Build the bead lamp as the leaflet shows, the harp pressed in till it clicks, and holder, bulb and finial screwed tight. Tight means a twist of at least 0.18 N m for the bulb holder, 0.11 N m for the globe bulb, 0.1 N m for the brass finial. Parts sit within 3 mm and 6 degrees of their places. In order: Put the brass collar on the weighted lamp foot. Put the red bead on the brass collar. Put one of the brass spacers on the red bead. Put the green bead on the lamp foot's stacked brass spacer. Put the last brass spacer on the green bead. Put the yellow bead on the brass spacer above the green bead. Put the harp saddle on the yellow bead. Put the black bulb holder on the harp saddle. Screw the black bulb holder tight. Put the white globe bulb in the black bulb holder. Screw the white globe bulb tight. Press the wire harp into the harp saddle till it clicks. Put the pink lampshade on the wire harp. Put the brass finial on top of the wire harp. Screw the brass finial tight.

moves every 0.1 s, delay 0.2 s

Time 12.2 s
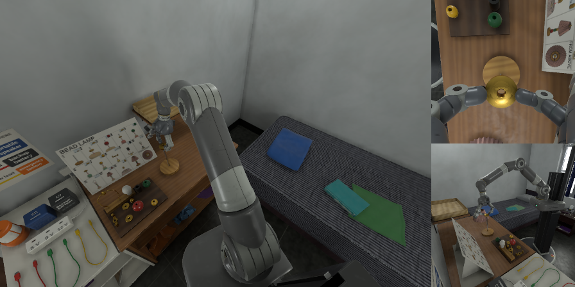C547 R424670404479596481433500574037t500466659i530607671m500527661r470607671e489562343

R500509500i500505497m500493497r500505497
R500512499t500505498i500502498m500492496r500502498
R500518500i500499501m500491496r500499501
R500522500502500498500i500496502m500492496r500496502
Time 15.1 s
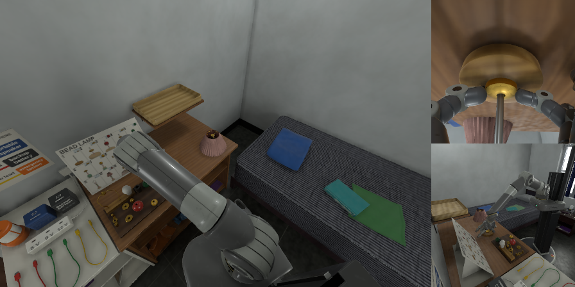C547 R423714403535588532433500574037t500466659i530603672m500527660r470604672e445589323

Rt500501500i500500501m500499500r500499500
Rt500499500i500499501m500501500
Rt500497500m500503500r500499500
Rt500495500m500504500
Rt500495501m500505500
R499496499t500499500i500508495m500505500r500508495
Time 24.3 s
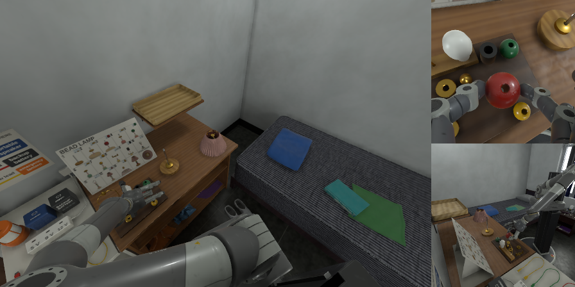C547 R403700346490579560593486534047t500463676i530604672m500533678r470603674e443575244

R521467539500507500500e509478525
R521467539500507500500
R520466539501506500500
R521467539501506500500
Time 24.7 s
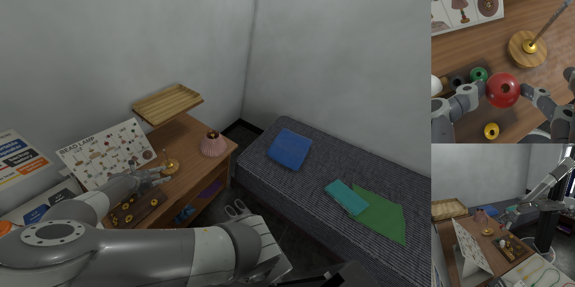C547 R412685363496580560596486525047t500463675i530595676m500533678r470608671e447563256

R521467538500506500500
R520469536500506500500
R516475530500505500500
R511483520500503500500
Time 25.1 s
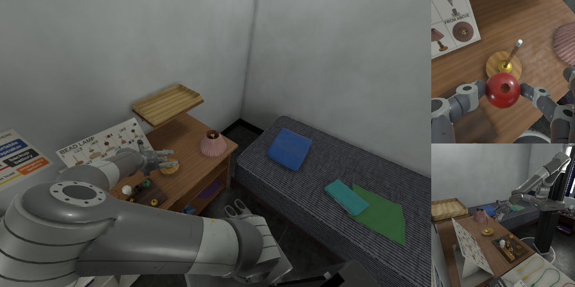C547 R421671380501580561598486516047t500463675i530595676m500533678r470608670e452556266

R505491510501502499500
R502497503
R499499500
hold
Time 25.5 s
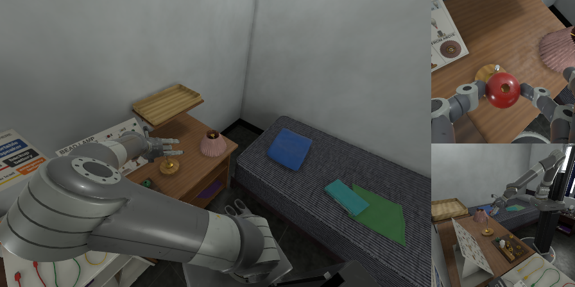C547 R427663390505580560598486511047t500463675i530595676m500533678r470608670e454553271

hold
hold
R498501508
R496502517
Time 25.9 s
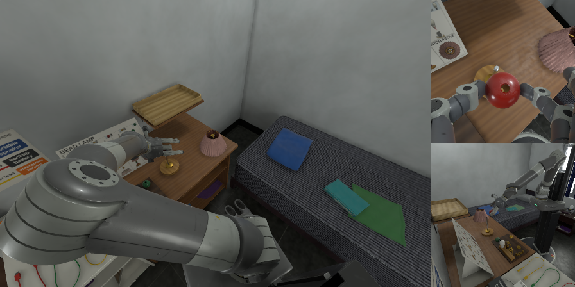C547 R427663390505579561598486511047t500463675i530595676m500533678r470608670e453554271

R495503524
R495504524
R496506517
R498508510
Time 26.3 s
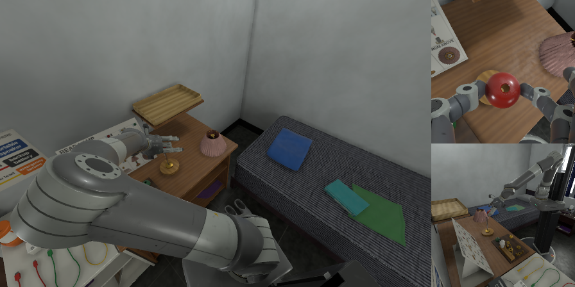C547 R425664396505579561598485511047t500463675i530595676m500533678r470608670e451556276

R499508504
R500508501
R500510500
R500513500
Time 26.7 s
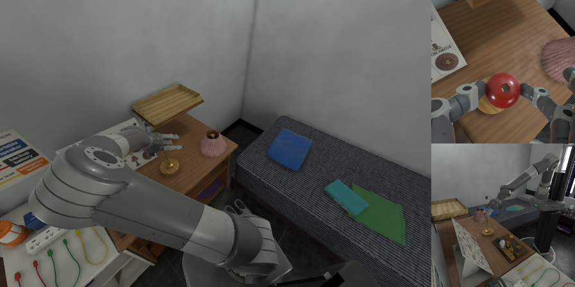C547 R424667402505579561598485511047t500463675i530595676m500533678r470608670e449559282

R500522500
R500531500
R500537500
R500538500
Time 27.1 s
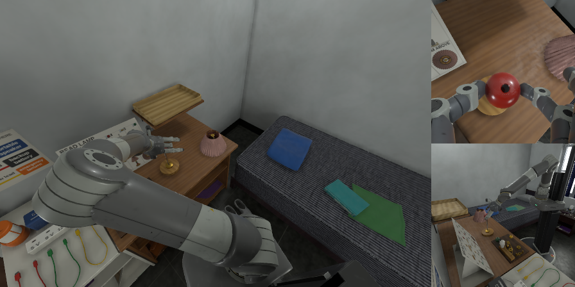C547 R424674402505579561598486511047t500463675i530595676m500533678r470608670e446562283

R500537499500499501500
R500537499
R500536500
R500533500
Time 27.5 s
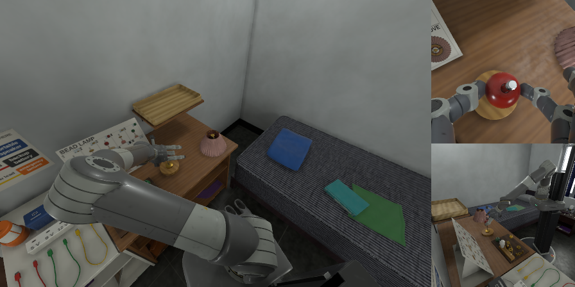C547 R424690402505579561598486511047t500464675i530595676m500534678r470608670e440572287

R500524499
R501515499
R500506500
R500501500
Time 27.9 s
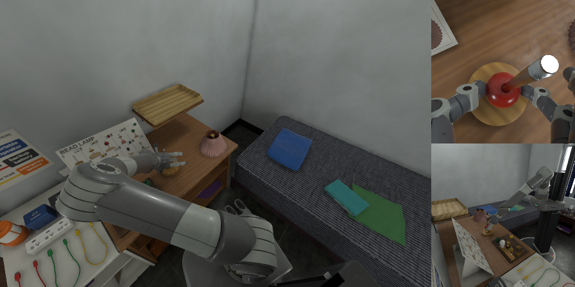C547 R424704402504579561598486511047t500464675i530595676m500534678r470608670e436581290

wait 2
Rt500506500i500501500m500487498r500501499
Rt500493504i500509496m500504503r500505496
Rt500468507i500516491m500525505r500510492
R500501500t500454502i500523485m500546502
